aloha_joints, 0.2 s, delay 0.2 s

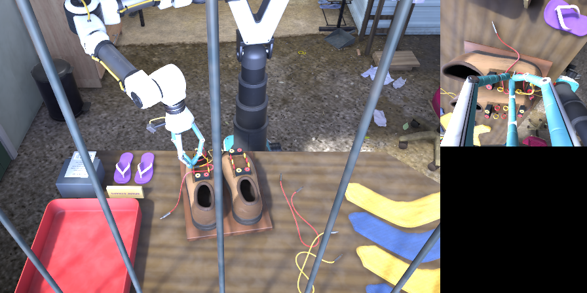R joints 95 71 -106 105 -90 68 51, 484 -299 928, 12 13 -98, -95 31 -7, 3, tips 0 -15 199, 4 0 198, -4 -2 199. Torso joints 400. Base. Camera 1298 -305 1835, -69 8 -72, 14 99 -2
[1.658, 1.239, -1.853, 1.836, -1.564, 1.186, 0.892, 0.02, 0.000, -0.015, 0.199, 0.004, 0.000, 0.198, -0.004, -0.002, 0.199, 0.400, 0.000, 0.000, 0.000]

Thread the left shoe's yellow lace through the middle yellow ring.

[1.575, 1.322, -1.826, 1.719, -1.306, 1.093, 0.794, 0.02, 0.000, -0.015, 0.199, -0.004, -0.002, 0.195, 0.004, -0.002, 0.195, 0.400, 0.000, 0.000, 0.000]
